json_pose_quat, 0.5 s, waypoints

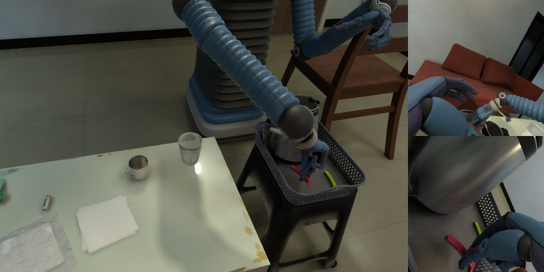R 975 -92 99, 24 1 -97, -30 95 -7, 0, tips 17 29 145, 15 51 141, 6 38 69, -9 36 58. L 710 131 412, 12 -93 -34, -99 -10 -9, 116, tips 15 27 139, 23 -111 142, 6 -111 142, -11 -111 137. Camera 1429 -559 742, -72 22 -66, 26 97 4
{"right": {"position": [0.975, -0.092, 0.099], "rotation": [0.122, -0.153, 0.981, -0.015], "gripper": 0.000, "thumb": [0.017, 0.029, 0.145], "index": [0.015, 0.051, 0.141], "middle": [0.006, 0.038, 0.069], "ring": [-0.009, 0.036, 0.058]}, "left": {"position": [0.710, 0.131, 0.412], "rotation": [0.360, 0.588, -0.568, 0.449], "gripper": 0.116, "thumb": [0.015, 0.027, 0.139], "index": [0.023, -0.111, 0.142], "middle": [0.006, -0.111, 0.142], "ring": [-0.011, -0.111, 0.137]}}

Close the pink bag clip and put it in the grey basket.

{"right": {"position": [0.976, -0.089, 0.060], "rotation": [0.125, -0.152, 0.980, -0.017], "thumb": [0.017, 0.032, 0.145], "index": [0.016, 0.048, 0.140], "middle": [0.006, 0.038, 0.068]}, "left": {"position": [0.710, 0.131, 0.411], "rotation": [0.360, 0.588, -0.568, 0.450]}}
